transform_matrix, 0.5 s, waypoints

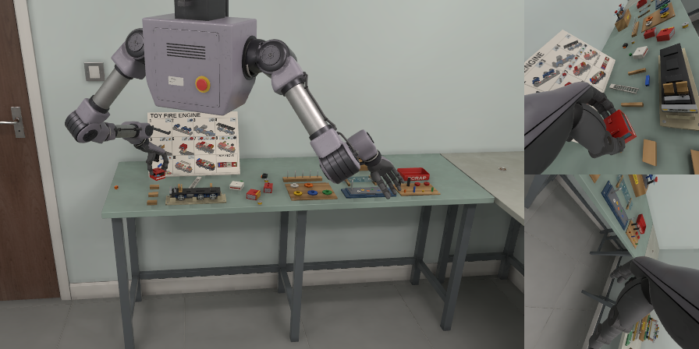R 321 -551 192, -23 -61 -76, 95 2 -30, 96, tips 15 -12 123, 26 105 124, 5 106 125, -16 106 122, -40 102 103. L 341 414 100, 0 1 -100, -93 36 1, 41, tips 15 -18 124, 23 -74 125, 5 -74 125, -12 -43 56, -28 -41 51. Base. Camera -1336 -745 934, 85 35 -39, 38 -92 2
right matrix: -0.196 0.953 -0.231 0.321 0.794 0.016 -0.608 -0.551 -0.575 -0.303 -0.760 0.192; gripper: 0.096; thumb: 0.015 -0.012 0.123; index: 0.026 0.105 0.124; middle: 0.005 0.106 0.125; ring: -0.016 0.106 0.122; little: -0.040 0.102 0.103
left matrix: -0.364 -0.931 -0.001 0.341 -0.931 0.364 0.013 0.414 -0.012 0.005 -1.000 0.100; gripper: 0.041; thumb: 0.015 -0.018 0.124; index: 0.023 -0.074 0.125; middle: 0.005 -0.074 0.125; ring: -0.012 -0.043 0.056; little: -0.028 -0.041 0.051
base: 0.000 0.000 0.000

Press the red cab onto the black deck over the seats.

right matrix: -0.196 0.953 -0.230 0.321 0.794 0.017 -0.608 -0.551 -0.575 -0.302 -0.760 0.192
left matrix: -0.830 -0.558 0.000 0.303 -0.558 0.830 0.000 0.302 0.000 0.000 -1.000 0.114; gripper: 0.026; thumb: 0.016 -0.032 0.122; index: 0.022 -0.066 0.124; middle: 0.005 -0.068 0.123; ring: -0.012 -0.042 0.056; little: -0.028 -0.040 0.051
